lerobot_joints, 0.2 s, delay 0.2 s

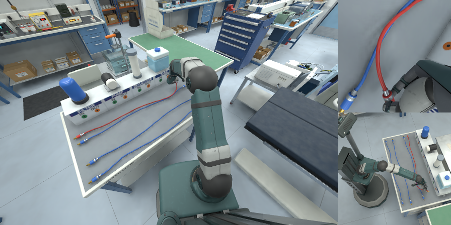R joints -5 42 76 31 -104, 763 24 65, 59 -53 -60, 8 78 -61, 3, tips 15 34 124, 16 60 126, 6 44 63. Torso joints 537. Base. Camera 15 164 632, 61 -7 -79, -11 -99 0
{"j1.pos": -4.9, "j2.pos": 41.6, "j3.pos": 75.9, "j4.pos": 30.7, "j5.pos": -104.2, "grip.pos": 3, "thumb_x.pos": 14.9, "thumb_y.pos": 34.0, "thumb_z.pos": 124.0, "index_x.pos": 16.3, "index_y.pos": 59.5, "index_z.pos": 125.7, "middle_x.pos": 6.4, "middle_y.pos": 43.9, "middle_z.pos": 63.0, "t1.pos": 537.0, "forward.pos": 0.0, "left.pos": 0.0, "turn_left.pos": 0.0}

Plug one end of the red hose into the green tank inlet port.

{"j1.pos": -8.6, "j2.pos": 41.6, "j3.pos": 75.8, "j4.pos": 37.5, "j5.pos": -126.7, "grip.pos": 0, "thumb_x.pos": 20.0, "thumb_y.pos": 68.8, "thumb_z.pos": 106.7, "index_x.pos": 22.7, "index_y.pos": 23.5, "index_z.pos": 105.8, "middle_x.pos": 6.4, "middle_y.pos": 44.9, "middle_z.pos": 63.1, "t1.pos": 537.0, "forward.pos": 0.0, "left.pos": 0.0, "turn_left.pos": 0.0}
